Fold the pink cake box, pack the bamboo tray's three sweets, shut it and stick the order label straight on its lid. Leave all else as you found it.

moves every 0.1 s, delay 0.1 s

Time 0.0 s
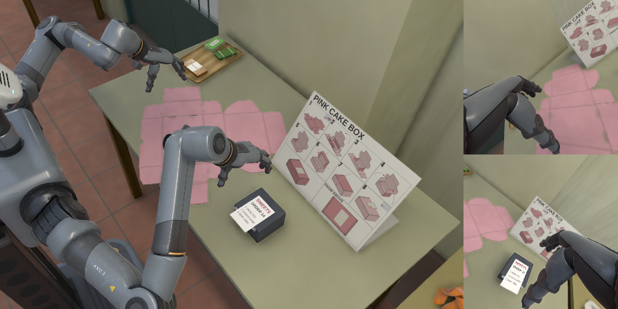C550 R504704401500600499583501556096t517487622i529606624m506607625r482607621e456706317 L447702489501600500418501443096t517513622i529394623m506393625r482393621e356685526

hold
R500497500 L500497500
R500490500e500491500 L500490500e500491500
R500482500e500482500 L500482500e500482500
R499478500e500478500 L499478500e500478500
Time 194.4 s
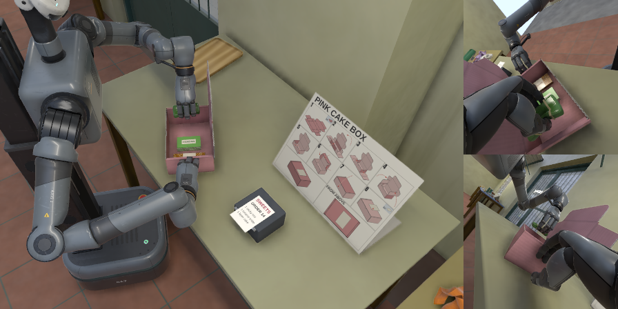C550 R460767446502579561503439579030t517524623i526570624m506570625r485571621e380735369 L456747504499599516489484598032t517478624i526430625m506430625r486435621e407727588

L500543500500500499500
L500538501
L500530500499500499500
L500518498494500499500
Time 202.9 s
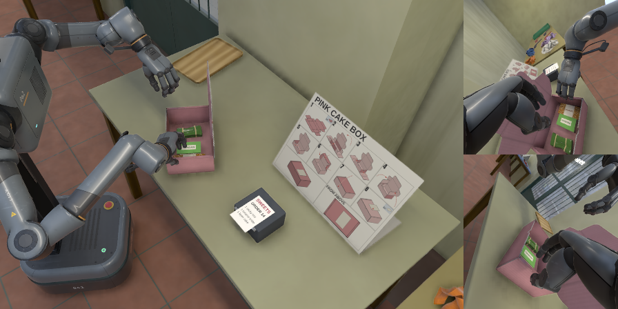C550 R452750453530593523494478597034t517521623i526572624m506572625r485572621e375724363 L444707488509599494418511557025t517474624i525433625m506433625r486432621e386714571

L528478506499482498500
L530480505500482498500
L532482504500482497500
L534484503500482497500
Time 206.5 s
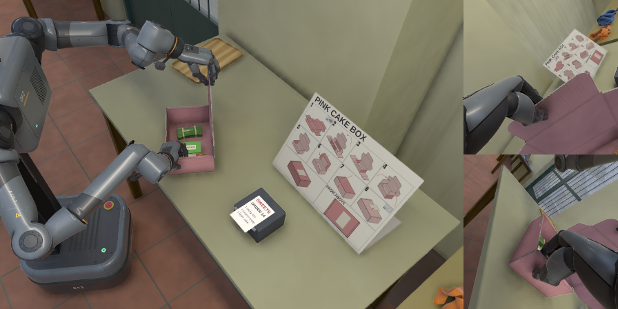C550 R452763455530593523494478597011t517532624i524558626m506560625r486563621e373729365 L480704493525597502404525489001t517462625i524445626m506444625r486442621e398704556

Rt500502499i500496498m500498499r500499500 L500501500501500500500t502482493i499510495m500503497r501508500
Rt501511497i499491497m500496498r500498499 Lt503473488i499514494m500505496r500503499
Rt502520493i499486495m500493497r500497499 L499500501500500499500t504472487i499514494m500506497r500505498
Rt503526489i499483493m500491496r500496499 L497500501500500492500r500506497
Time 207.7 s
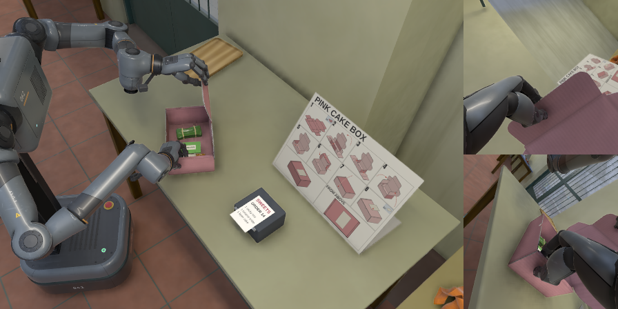C550 R452763455530593523494478597004t516535623i524555625m506558624r486561621e373729365 L475705492567574507427567492000t517460624i524446625m506445624r487445622e390713566

L493507500502500481500e490510508
L493508500501500481500e492508506
L493508500501500481500
L494509500502499482500
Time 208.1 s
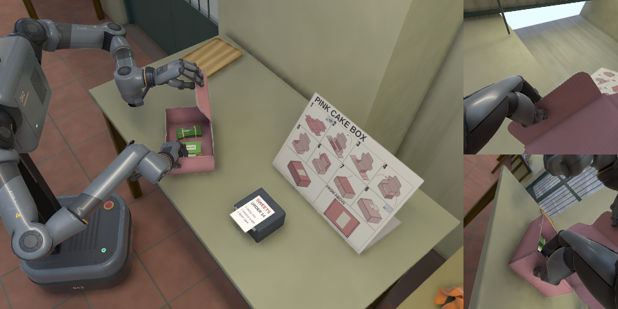C550 R452763455530593523494478597004t516535623i524555625m506558624r486561620e374729365 L471707492585553509448585495000t516460624i524446625m506445624r487445622e386718569

L495510500502499482500
L495510500501500481500
L495511500501500482500
L495514500501500486500e498505498
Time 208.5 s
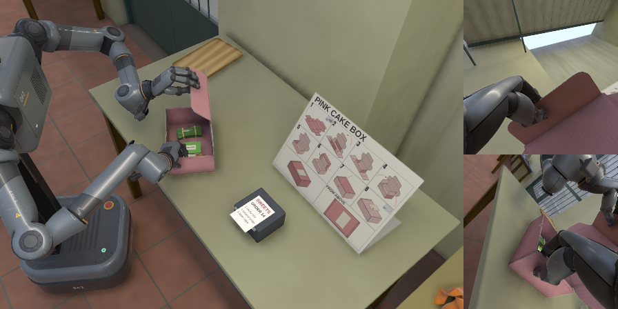C550 R452763455530593523494478597004t516535623i524555625m506558624r486561620e374729365 L469709491595531510469595497000t516460623i524446625m506445624r487445622e383722569

L495516500501500491500e499503498
Rt505525490m500492497r500497499 L498512500t505475489r501508496
L501507501
hold
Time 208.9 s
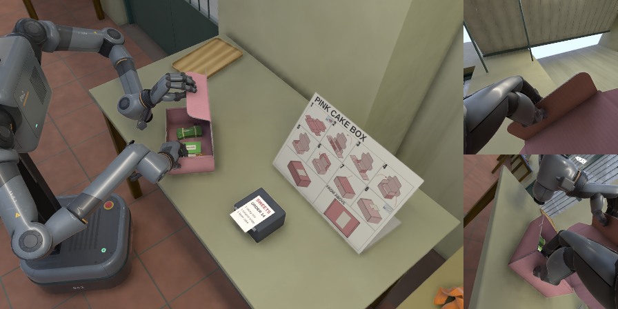C550 R452763455530593523494478597004t516535623i524555625m506558625r486561620e374729365 L466713491598516510484599499000t517459623i524446625m506445624r487445622e382724569

hold
L502505501t503481493i499512496m500505498r500505498
L503507501t501493498i500504499m500502499r500502499
L503509501t500501500i500499500m500499500r500499500
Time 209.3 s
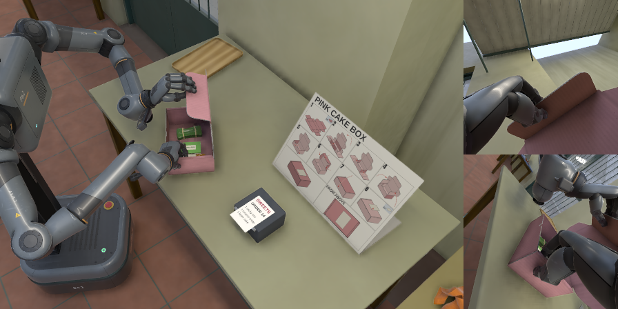C550 R452763455530593523494478597004t517535623i524555625m506558625r486561621e374729365 L466714491598516510484599499000t517460624i524446625m506445624r487445621e382724569

L503509501499499502500t500501500m500499500r500499500
L503510501499499504500t500502500i500499500m500498500r500498500
L504512501499499505500t500503499i500499499r500498500
L504513501499500506500t500506500i500496499m500495500r500495500
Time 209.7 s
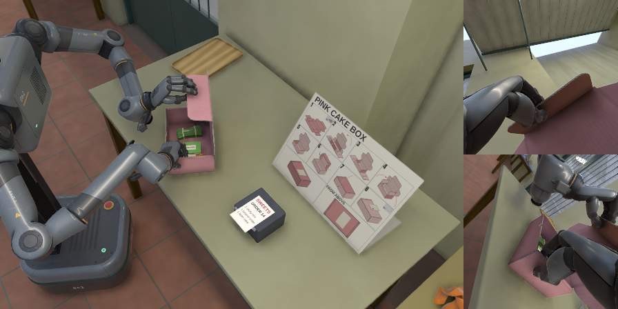C550 R452763455530593523494478597004t517535623i524555625m506558625r486561621e374729365 L466717491598519510481598498003t517461624i524442626m506442625r486442622e382725569

L504513501500500507500t500511500i501490498m500489499r499491499
L503512501500499507500t500515500i502484498m500488498r499485499
L503511501499499507500t500518500i502480498m500483498r498481498
L502510501499500507500t500513500i502484498m500482498r499484498
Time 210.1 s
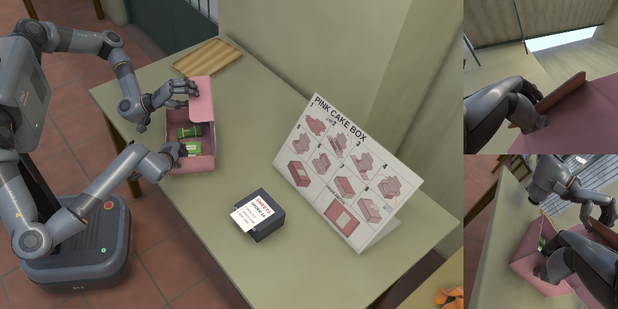C550 R452763455530593523494478597004t517535623i524555625m506558625r486561621e373729365 L467722491596527510473596497030t517474623i526427624m506428624r485429621e381726568

L502510501499500508500i501490499m500487499r499489498
L502509501499500508500i500500501m500493500
L502508501499499509500i499505502m500499501r500497500e501498501
L500501501499499512500i499508502m500502501
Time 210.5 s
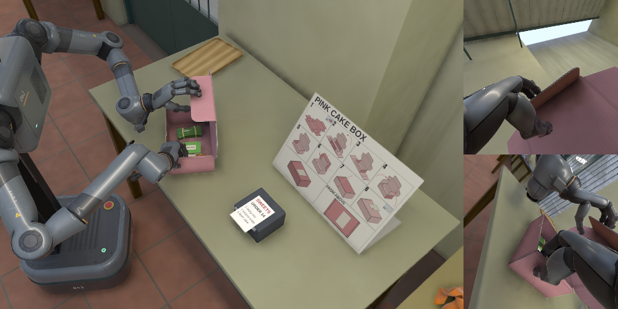C550 R452763455530593523494478597004t517535623i524555625m506558625r486561620e373729365 L467725491592537509463593496056t517484623i527413623m506411623r484413619e380727569

Rt506525489 L498493501499499516500i499510501m500505501r500505501
L496488500498499518500i499511500m500507501r501508502
L496487500498500518500i499510500m500508501r501508502
L496486500498500518500i499508500
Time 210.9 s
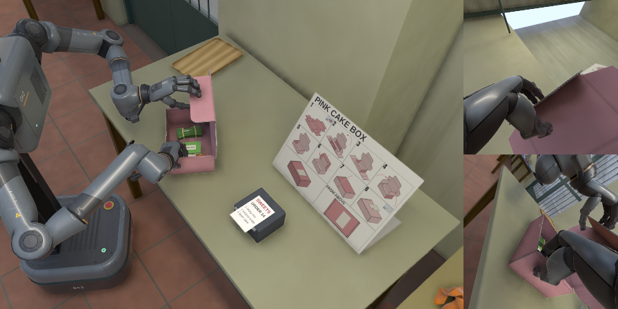C550 R452763455530593523494478597004t517536623i524555625m506558625r486561621e374729365 L465722491582557509443582493050t516485623i527420625m506418624r484419621e381726569

L497485501499499518500i499506500r500502500e510489497
L497485500499499517500
L498485500498500517500
L501485500498500517500i500502500
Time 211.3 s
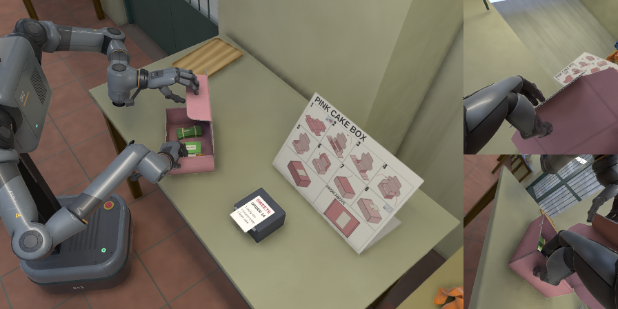C550 R452763455530593523494478597004t517536623i524555625m506558625r486561621e374729365 L463717491564577507424564491045t517485623i526425625m506422624r485422621e384722568

L505484501499500517500i500501500
L507484501499500517500i500499500
L507486500498500516500e514484488
L504491500499500510500i500497500
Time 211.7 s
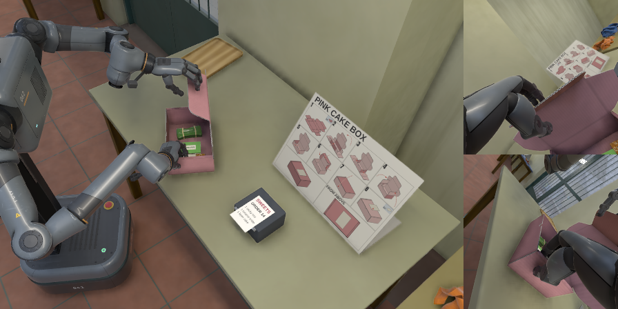C550 R452763455530593523494478597004t517535623i524555625m506558625r486561621e374729365 L464710491542591505410542490044t517485623i526425625m506422624r485422621e390717563

Li500497500
hold
hold
hold
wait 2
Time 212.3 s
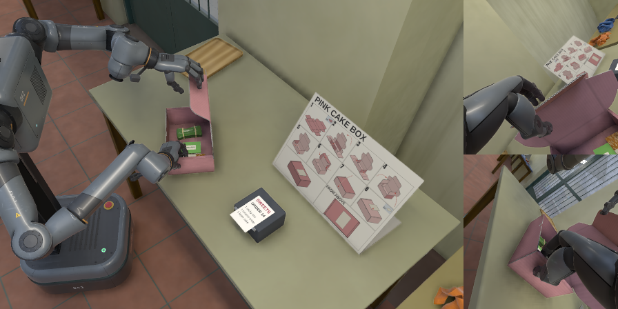C550 R452763455530593523494478597004t517535623i524555625m506558625r486561620e373729365 L465709491536593504407537490046t517485623i526422625m506422624r485422621e392714562

Rt502513496i499492497m500496498r500498499 L491491502t500495500i500505500m500505500r500505500
Rt500501500i500499500m500499500r500499500 L482483506499500500500
Rt500499500i500501500m500501500r500501500 L484485518495502502500t500495500i500505500m500505500r500505500
R500498499t500499500i500501500m500502500r500502500 L490492530490505504500t500497500i500502500m500501500
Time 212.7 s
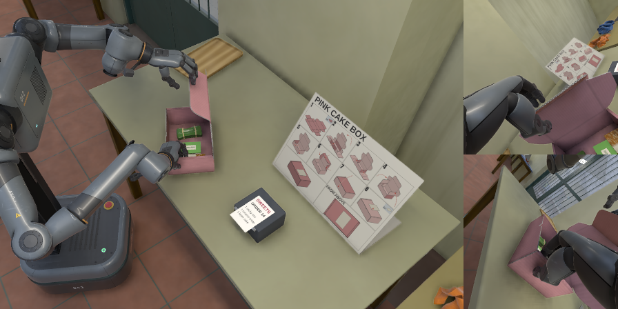C550 R452763455530593523494478597007t517534624i524556626m506558625r486561621e373729365 L460704493536593502407536490038t517481623i526427625m506426624r485426621e392714563

R500486498t501499499i500502499m500502499r500503500 L494497537487506504500t501489498i500506499m500502499
R500474496t501498500i500502500m500503500r500503500 L496500540485507504500t500499500i500501500m500501500
R501471494501502502500t500492500i501513500m500507500r499508500 L496500540485507505500i500499500
R502474492502505506500t500487501i502517499m500512500r499511500 L496499540486507505500
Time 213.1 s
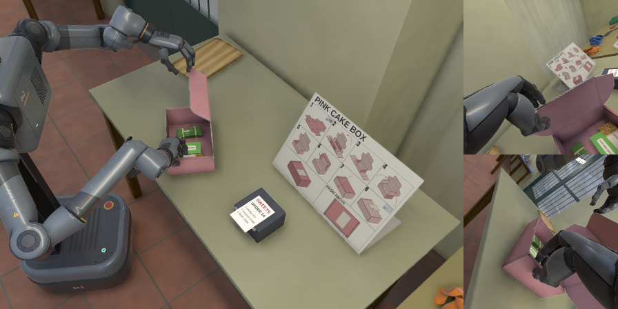C550 R452755454529593523495477597012t517532623i525560626m506562625r486565621e374727364 L457704509529593480404528493029t517475623i526430624m506428624r485428621e380721574

R505479489503508510500t499491500i501512499m500509500 L497500539485507504500
R507484488504510512500i500504500r500504500 L500502538485506504500
R507486488505511513500i500499500r500499500 L512509533485503506500
R507486487505512513500r500498500 L524516526485500507500
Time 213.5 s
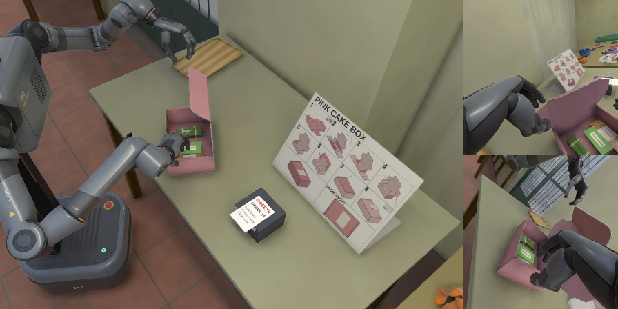C550 R454747449518595525511473596034t517522623i526573625m506572625r485575621e375723362 L457704525520588457402521497033t517478623i526428625m506428624r485428621e366728581

R508486487504512513500r500498500 L529519522485498508500
R508486487504512514500e502490496 L529520522485497508500
R507485487505512513500e502490496 L529520522485497507500
R506486488505511513500e501492497 L526519521486498506500
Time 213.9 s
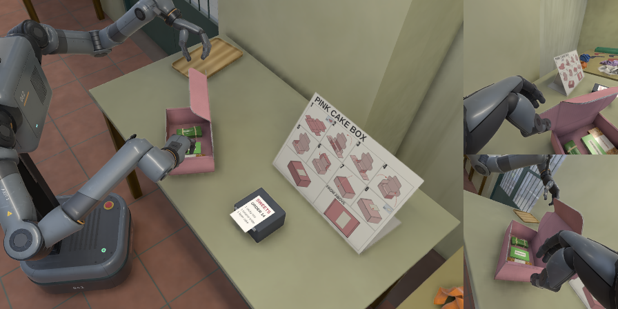C550 R457740443504596529534471589034t517521623i526572625m506572625r485572621e375720361 L469712534511577438401507491033t517478623i526428625m506428624r485428621e367731578

R506486487504511513500 L515512512492499504500
R507486486504512513500 L505504504
R506486487504512513500
R506486487505512513500
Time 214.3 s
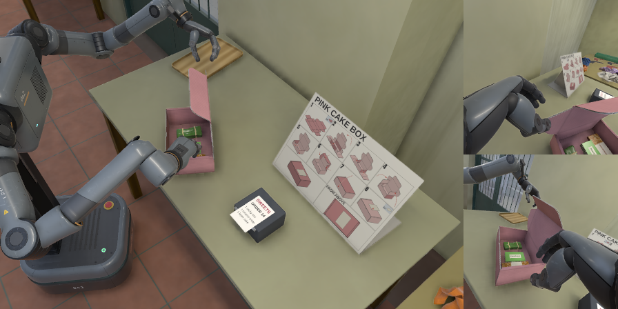C550 R459734438490593536555475579034t517521623i526572625m506572625r485572621e376716360 L474716539508571430401501490033t517478623i526428625m506428624r485428621e369731576

R508486488505512513500
R509487490505512513500
R513489495505513510500
R518490500505515508500
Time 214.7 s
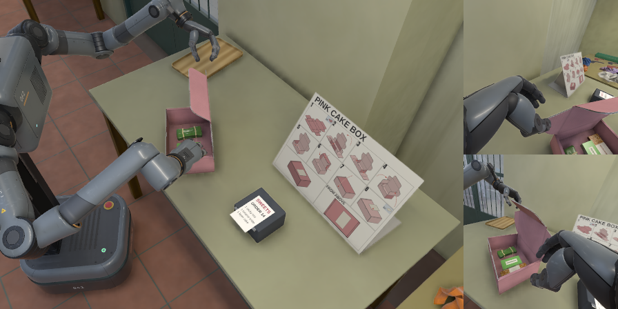C550 R463728433481587546573482565034t517521623i526572625m506572625r485572621e376713359 L474716539508571430401502490033t517478623i526428625m506428624r485428621e369732576

R520491503505516507500
R520490504505516507500
R519491503505516507500
R518491503506516507500
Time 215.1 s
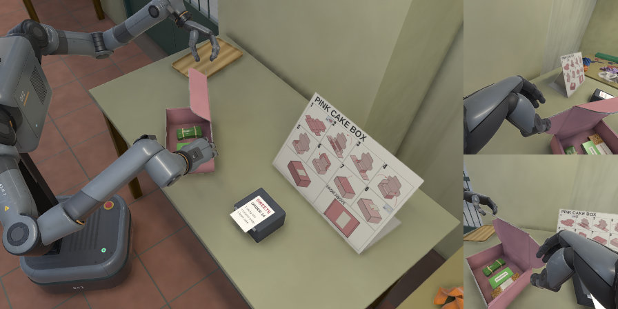C550 R472724435483581557589487545034t517521623i526572625m506572625r485572621e379712360 L474716539509571430401502489033t517478623i526428625m506428624r485428621e369732576

R518491504506516507500
R518490504505516507500
R517490505505516507500
R516491505505515507500
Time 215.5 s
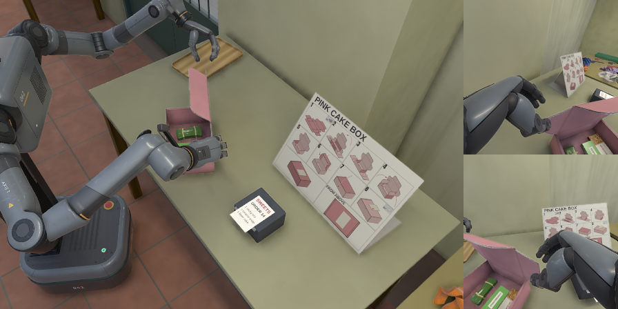C550 R480719437490574566598495521034t517521623i526572625m506572625r485572621e382710361 L474716539509571430401502489033t517478623i526428625m506428624r485428621e369732576

R510495503503509504500
R503498500501503501500
hold
hold
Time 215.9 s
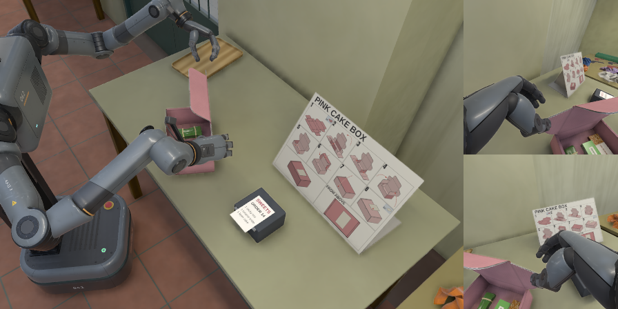C550 R484717438494571570600499510034t517521623i526572625m506572625r485572621e384709363 L474716539508571430401502489033t517478623i526428625m506428624r485428621e369732576

hold
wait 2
R500503502 L499503496500499499500
R499507505500500499500 L499506492
R498513512 L501513486
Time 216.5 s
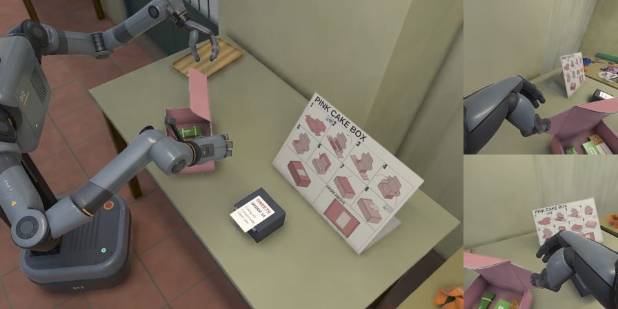C550 R484718438494571570600499510034t517521623i526572625m506572625r485572621e384709363 L474717538509571430401502489033t517478623i526428625m506428624r485428621e368732576

R498518518 L502519481
R499522522 L503522478
R499520521 L503520480
R499512513 L501512488
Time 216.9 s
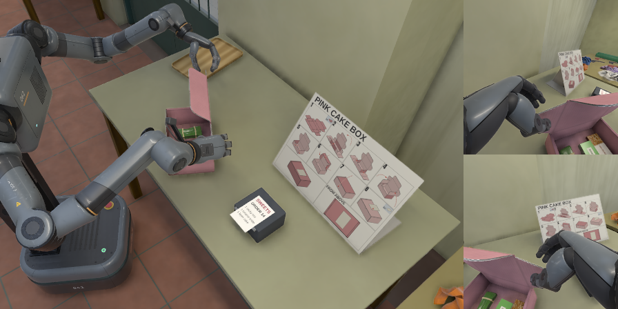C550 R483724444494571570599498510034t517521623i526572625m506572625r485572621e385713365 L475723532510571430401502489033t517478623i526428625m506428624r485428621e368736573

hold
hold
hold
hold
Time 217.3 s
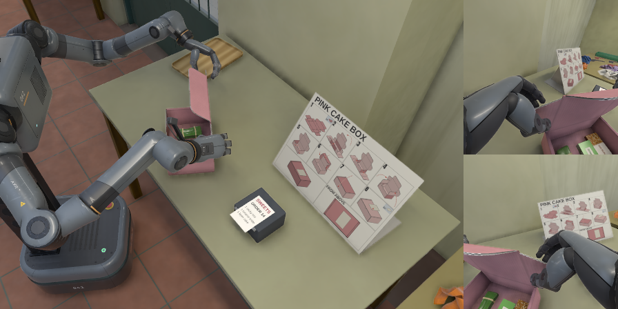C550 R483728449494571570600498510034t517521623i526572625m506572625r485572621e385715366 L475727527510571430401502489033t517478623i526428625m506428624r485428621e367738572

hold
Rt500504500i500495500m500494499r500495500 Lt500495500i500504500m500504500r500505500
hold
Rt500504500i500495500m500494500r500495500 Li500504500m500505500r500505500
Rt500504500i500495500m500495500r500495500 Lt500496500i500505500m500504500r500505500
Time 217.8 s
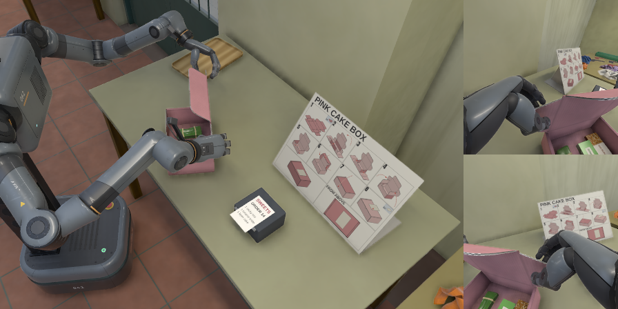C550 R483728449494571570600498510026t517525623i525568625m506567624r486568621e385715366 L475727527510571430401502489026t517474623i525432625m506432624r486432621e367738572

Rt500504500i500495500m500495500r500496500 Lm500504500r500505500
Ri500495500m500495500r500495500 Lt500497500i500505500m500505500r500505500
Rt500504500i499495500m500495500r500495500 Lt500496500i500505500m500505500r500505500
Rt500504500i499495500m500495500r500495500 Lt500496500i500505500m500505500r500505500
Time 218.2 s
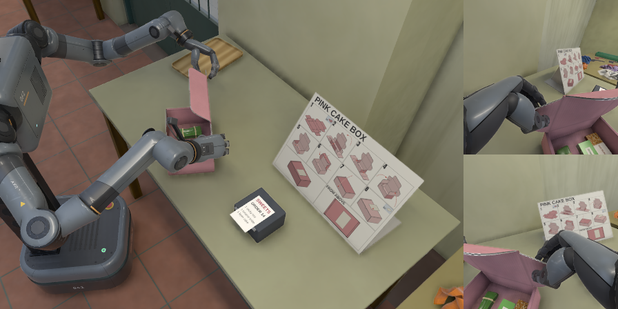C550 R483728449494571570600498510016t517529623i525562625m506561625r486563621e385715366 L475727527510571430401502489017t517470624i525437625m506437624r486438621e367738572

Rt500504500i499494500m500495500r500495500 Lt500496500i500505500m500505500r500505500
Rt500504500i499494500m500495500r500495500 Lt500496500i500505500m500505500r500505500
Rt500504500i499494500m500495500r500495500 Lt500496500i500505500m500505500r500505500
R499500500t500504500m500496500r500495500 Lt500496500i499505500m500505500r500505500
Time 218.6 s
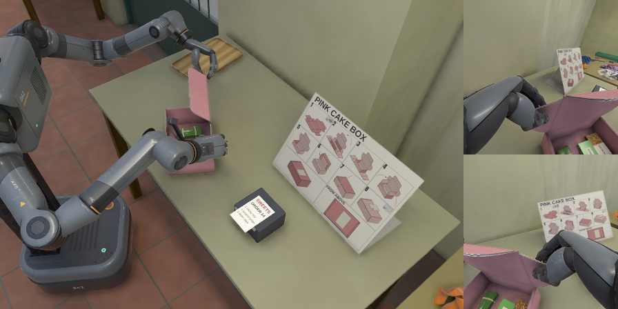C550 R483728449494571570600498510005t517534623i524555625m506555625r487556621e385715366 L475727527510571430401502489006t517465624i524443625m506443625r487444621e367738572

Rt500504500r500496500 Lt500496500i500505500m500505500
Rt500501500i500497499r500496500 Lt500499500i500501500m500500499
Rt501509497i499493497m500497498r500495500 Lt501491497i500504498m500501499r500502499
Rt502517494i499489496m500495497r500497499 Lt502483493i499508496m500503498r500503499
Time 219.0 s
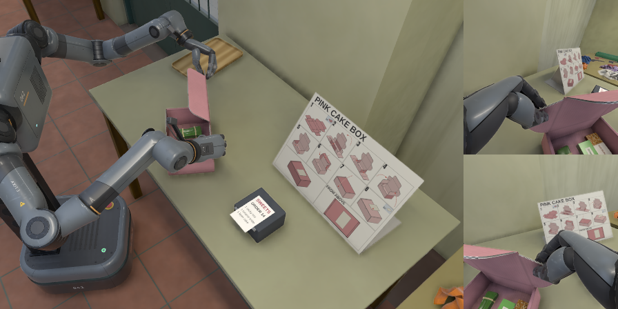C550 R483728448494571570600498510001t517535624i524552625m506552625r487552621e385715366 L475727528510571430401502489001t517464624i524447625m506446624r487447621e367738572

Rt503522491i499487495m500494497r500496498 Lt503478491i499511495m500506497r500504498
Ri499487494
Rt503521491i499486494m500494497 Li499512495m500506497
Rr500497499
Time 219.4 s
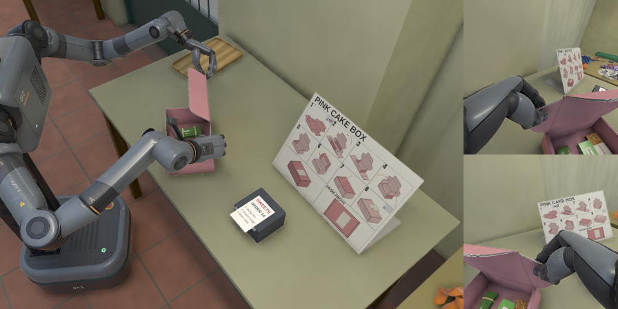C550 R483728449494571570599498510000t517537623i524551625m506551624r487550621e385715366 L475727527510571430401502489000t517462623i524447624m506447624r487448621e367738572

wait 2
R498500500500507500500t502519493i499488495m500495498 L498500499500493500500t502482493i499510496m500505498r500503499
R495501500500515501500t502517494i499489496e491500493 L496500499500485501500t502484494i499509496m500504498
R493501500500518501500t502516495i499490496m500496498 L493500498500482501500t502485495i499508497
R494501500500518501500t502515495 L494500498500482501500t502486495m500504498
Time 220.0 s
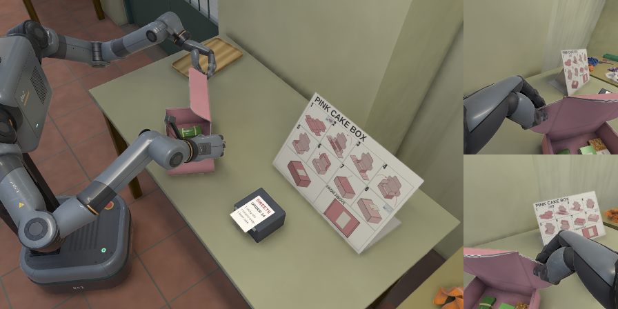C550 R483728449500571570600498502000t517537623i524551625m506551624r487550621e383715364 L475727527515571431402502481000t517462623i524448624m506447624r487448621e365740571

R495501501501518501500t502515495i499492497 L496500498499482501500i499507497
R495501502501518501500t502515495m500497498 L496500498499482501500t502486495i500506497
R495501502500518501500 L495500497500483501500i500505498
R494501502500518501500t502514495i499493497 L495500497500483501500t502487495m500504498
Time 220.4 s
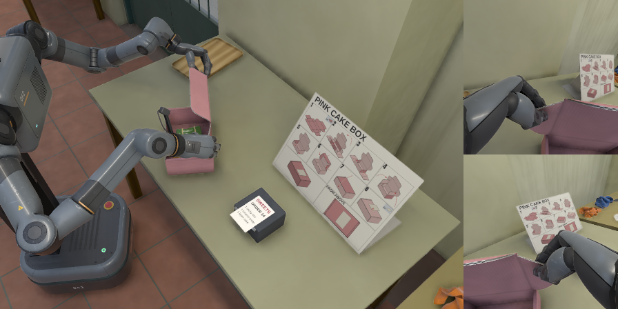C550 R481728448520571568596499472000t516536623i524550625m506551625r487552622e381720365 L473727527534571438412501452000t516463623i524448624m506447624r487446622e362744568

R493502503500518501500 L494501496499482500500
R491502504500518501500 L493501494500482500500t502487496e501506489
R490502505500518501500i500494498m500497499 L492501493500482501500e504505489
R491502506501518500500 L492501492500482500500i500504498e506505486
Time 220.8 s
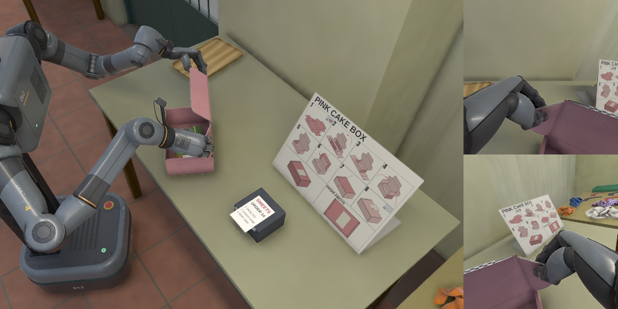C550 R479728449535571561587500451000t516536623i524550625m506552624r487552622e382725369 L471727526548571448426501433000t516463623i524448624m506447624r487446622e362747563

R491502507501518500500 L493501491500482500500e508505484
R491502509500517501500 L493501490499483501500e510503483
R490502513501516502500 L493501486498484501500
R489501518503514503500 L493500481497486502500
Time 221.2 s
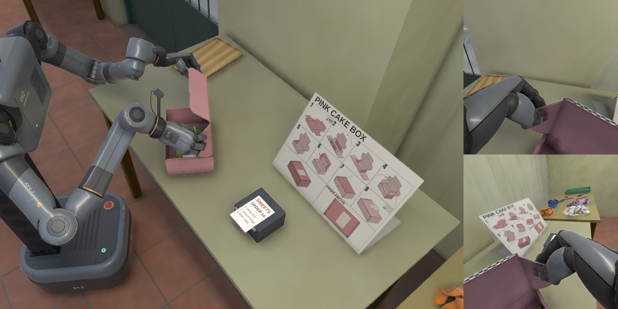C550 R474728451552571548568500427000t516536623i524550625m506552625r487552622e387730377 L467727523561571464449501414000t516462623i524447624m506447624r487446622e365750557

R492501522504512503500e518504529 L496500477496488502500
R494502523504510502500 L499501477496490501500t502489496i499509497
R487508515503506497500t501513496i499490496 L491507484497495496500
R479514507502501491500 L482513489500500491500
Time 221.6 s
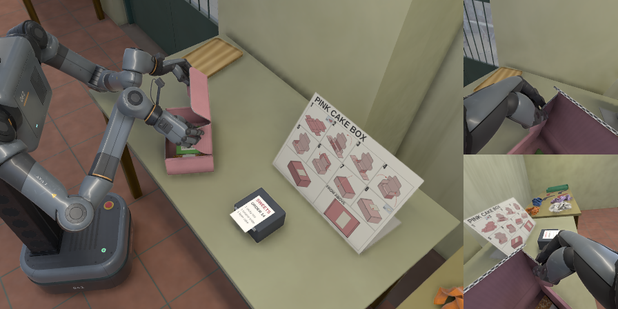C550 R471728458559570540552505414000t518536623i524554626m506551624r487548620e393732388 L465727516567570474468495405000t518461623i524443625m506447624r487451620e370750547

R476518503501498488500 L477517492501502488500t499490496i499512496m500504498e466514516
R478521503501497487500 L479520493501503487500e462511520
R480524502501496486500t499512496i499486495 L482523495502504486500e459509522
R482526501501495485500 L483526496503505485500e458506523
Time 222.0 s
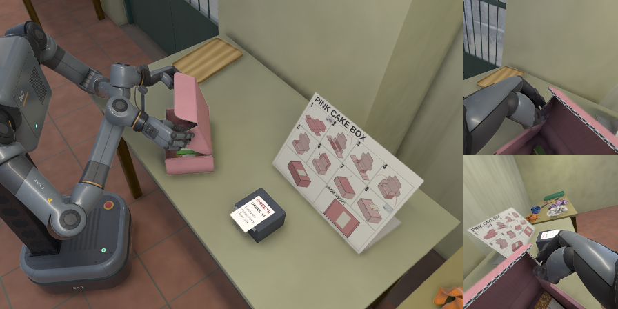C550 R462732458572557540550498413001t518537623i524556626m506552625r487547620e385737383 L457732514579556476470502405001t518462623i524442626m506447624r487451620e357755553

R484528500500495485500e471509483 L485528496503505484500e461502523
R487530500500495484500e469512488 L487529497503505484500e466498522
R489531500499495484500e469513492 L489530498504505485500e472495519
R490529501499495485500e473512496 L491529497504505486500m500502499e480494515
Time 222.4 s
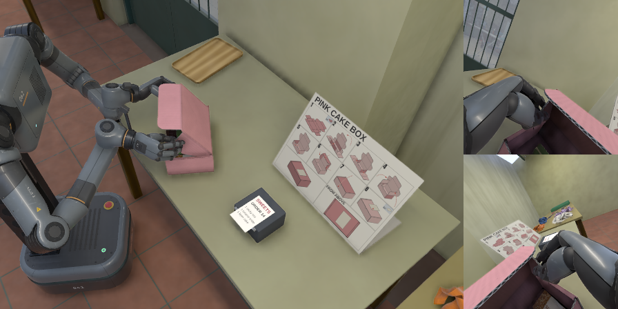C550 R454741457583535543551485415001t517537623i524556626m506552625r487547620e373741376 L449741514591535475469515406001t518463623i524442626m506447624r487451620e340756562

R494520502499496491500e484507499 L495520497503504492500
L500510497501503498500
R501505503
hold
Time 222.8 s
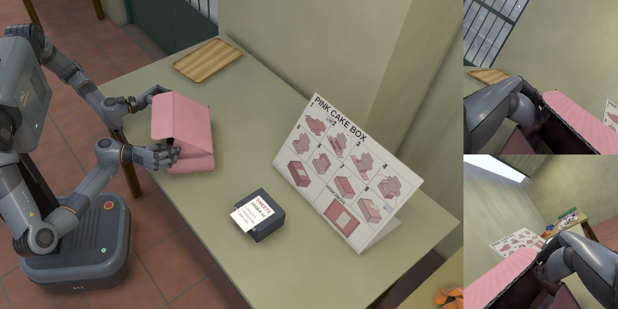C550 R451748456586522546550477417001t517536624i524556626m506552625r487547620e365745375 L446747513594521474469524408002t517463623i524442626m506448624r487451620e335755566

Rt500509497i499489497m500498499 Lt500491497i499509497m500501500
R502502502t500503499i500496499m500499500 L503501498501502502500t500497499i500503499
R502501501498498503500t500499500i500501500m500501500r500501500e495502500 L503500499502502503500t500501500i500499500m500499500r500499500
R503501500t500499500i500501500m500501500r500502500e492504501 L503500500502502503500t500501500i500499500m500499500r500498500
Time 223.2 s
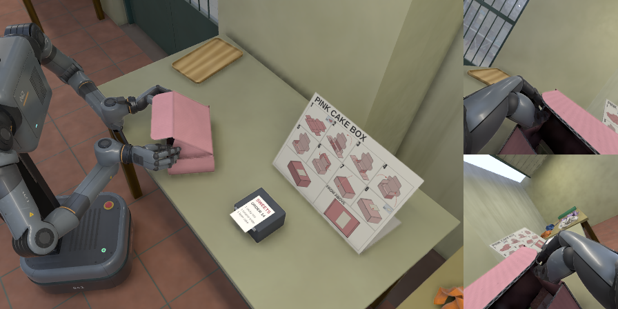C550 R451748456586522546551477417002t517536624i524557627m506552625r487547620e365745375 L446747513594522473468523408002t517463623i525441626m506447624r487451620e334755566

R502499500498498503500t500498500i500502500m500502500r500503500e493504501 L502499501502502503500t500502500i500499500m500498500r500497500
R502493499498499505500t500498500m500503500r500503500e492506503 L502493502501501505500t500503500i500499500m500497500r500497500
R502488499499500507500t500494500i501506499m500507500r499507500e491508506 L503488503499500507500t500506500i500495499m500493500r499493500
R502485498500501508500t500490500i501513498m500513499r499513501e496506506 L502485502499499508500t500511500i501491498m500487500r499490500
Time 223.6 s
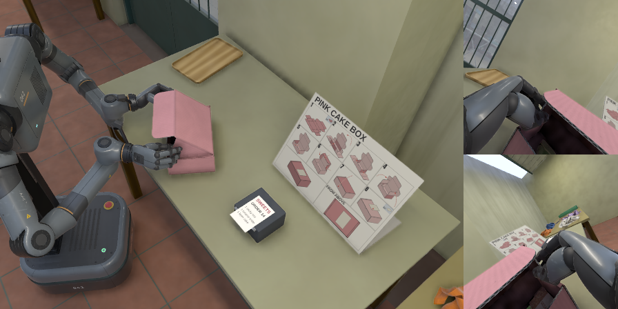C550 R452747456584526547553477418006t517534624i525559627m506554625r487550620e362747375 L446746514593525472466524409007t517465623i525438626m506445624r487448620e335754567

R501484497500501508500t500489500i501512498m500513499r498518501 L500484502499499508500i501491498m500486500r499485501
R499483496499501508500t500493500i501506499m500510500 L498484504499499508500i500495499m500491500r499487501
R497483495499500508500t500498500 L496484505499500508500i500499500
R496484495499500508500i500499500 L495483505499500508500i500501500
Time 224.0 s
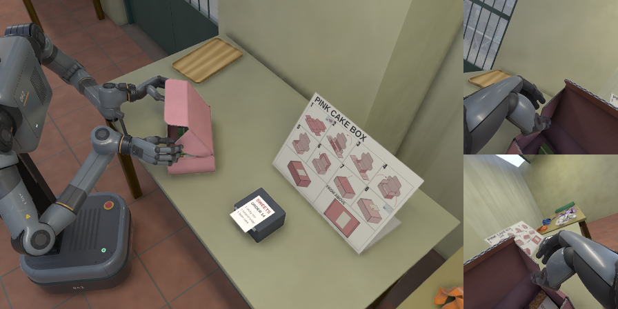C550 R452740455581538546554484418030t517523624i526571625m506568624r486568621e361748377 L447739515589537472465517408029t517476623i526429624m506430624r486433621e337755565

R496485495499500507500 L496484504500500508500
R498491497 L498491502500500505500
R500497499500500501500 L499497501
hold
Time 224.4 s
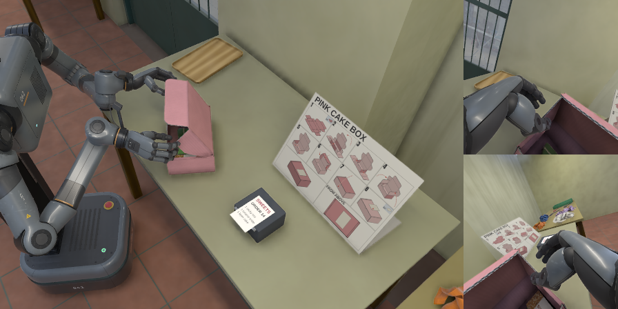C550 R451734453576546546556488418031t517523624i526570625m506570625r485570621e363748378 L445733517585545472463513408030t517476623i526429624m506430624r485430621e340755564

R500499500
R501499499499499501500t500498500i500502500m500502500r500503500 L501500502501501500500t500504500i500497500m500497500r500497500
R505494495497495505500t500492500i501508500m500508500r499508500e505489489 L504497511503506503500t500509500i501492500m500491500r499491500e499491516
R508489491494490508500t500487500i501513500m500513500r499513500 L506493520506511506500t500514500i501487500m500486500r499487500e496483528
